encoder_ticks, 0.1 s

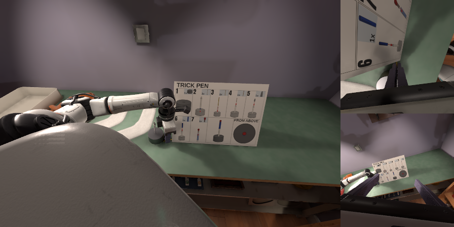R joints 98 59 -33 128 -74 89 59, 366 -139 504, 58 57 -58, 46 -82 -34, 128. L joints 23 61 -34 113 -117 93 7, 381 346 14, 0 0 -100, -48 -88 0, 4. Torso joints 380. Head 46 43. Camera 127 60 555, 50 53 -68, 72 -69 0
3163,2717,1670,3505,1207,3060,2718,128,2314,2747,1658,3331,717,3107,2130,4,380,2574,2539

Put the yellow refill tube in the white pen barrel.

3163,2718,1670,3506,1207,3060,2718,128,2308,2747,1665,3336,716,3110,2182,4,380,2574,2539
